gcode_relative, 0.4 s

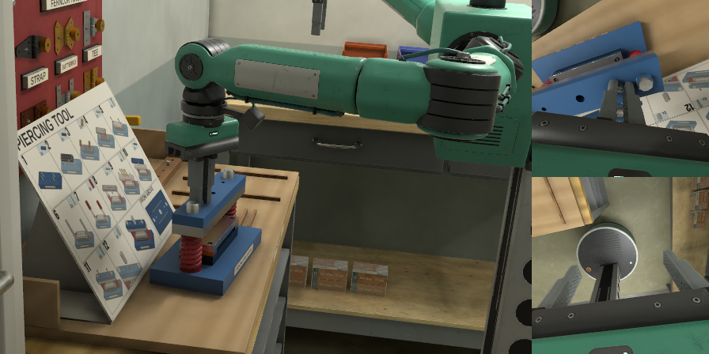R 409 -201 341, 0 0 -100, 0 -100 0, 110. L 509 547 156, 0 0 -100, 57 82 0, 8. Base. Camera 253 1670 566, 13 -94 -31, -99 -16 6

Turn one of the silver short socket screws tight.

T2 G91 G1 X-0.2 Y0.0 Z-0.2 A-0.6 B0.1 C-45.1 S0.4
